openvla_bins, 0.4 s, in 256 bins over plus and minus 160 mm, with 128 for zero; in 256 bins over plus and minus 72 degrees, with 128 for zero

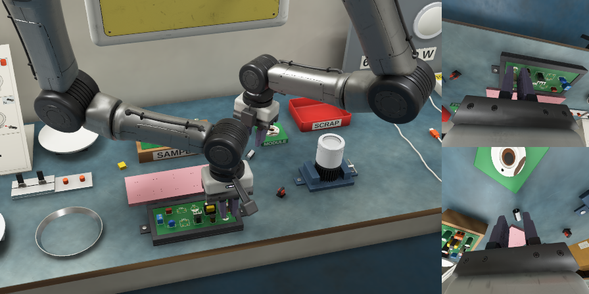R 79 -26 1329, -5 80 60, 85 35 -39, 28. L 13 126 1137, 1 77 64, -97 16 -17, 11. Base. Camera 1703, 0 -77 -64

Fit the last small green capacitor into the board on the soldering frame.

130 133 136 132 128 123 77 128 136 134 128 127 129 1 128 128 128
